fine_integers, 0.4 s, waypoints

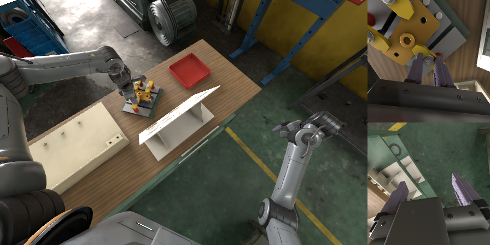R 542 -360 126, 0 0 -100, -74 -67 0, 94. L 486 422 97, 0 0 -100, -78 -63 0, 25. Base. Camera 212 21 777, 34 13 -93, 37 -93 0
54209,-35991,12619,-28712,12702,-30,9400,48585,42245,9685,-28313,13579,-14,2509,0,0,0

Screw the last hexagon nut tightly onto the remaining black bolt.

54194,-35995,12603,-28712,12703,-23,9400,48512,42265,9629,-29715,10170,21,2509,0,5,1
